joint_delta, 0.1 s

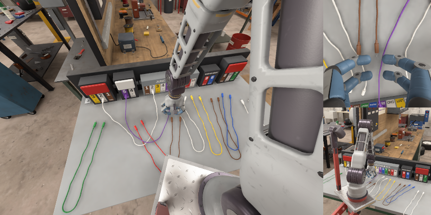R joints -36 31 129 -1 19 -70, 585 245 64, 1 0 -100, -29 96 0, 20, tips 18 -18 130, 18 17 130, -18 19 130, -18 -18 130. Torso joints 484. Base. Head 16 55. Camera 243 210 594, 55 16 -82, 28 -96 0

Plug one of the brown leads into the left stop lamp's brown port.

R496501514499485515503t500500501i500502501m500501501r500498501 B500500500
